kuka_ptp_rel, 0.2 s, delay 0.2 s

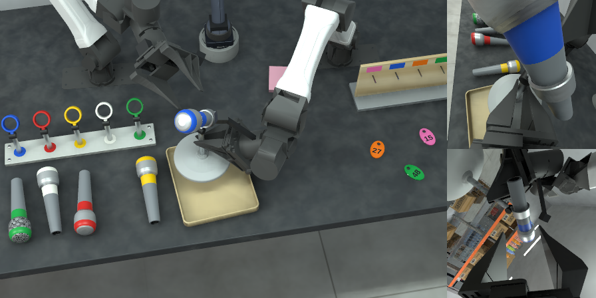R joints 48 -38 145 -10 120 44, 332 -88 237, 95 30 -11, -16 75 65, 61. L joints 29 34 80 51 32 112, 388 -71 155, -29 -81 -51, -95 30 6, 12. Camera 1283 -83 1438, -56 4 -83, 9 100 -2

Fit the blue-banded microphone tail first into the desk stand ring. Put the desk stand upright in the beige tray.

R: PTP_REL {A1 6.13, A2 -7.51, A3 -0.07, A4 8.26, A5 5.56, A6 1.17}
R: GRIP(74.9)
L: PTP_REL {A1 -1.34, A2 2.25, A3 1.29, A4 -1.32, A5 0.16, A6 -4.14}
L: GRIP(1.5)
